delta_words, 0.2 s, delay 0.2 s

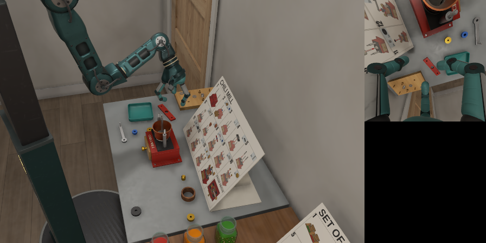R -14 865 1098, -2 100 1, -81 -2 58, 62, tips 0 -48 153, 30 18 142, -30 17 141. Base. Camera 1025, 2 67 74, 100 -3 0

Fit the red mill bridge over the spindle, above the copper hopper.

R left 3 down 32 away 49 tipnear 1 ccw 4 tipright 1 close 17t500516489i495497494m504497494 B500500500
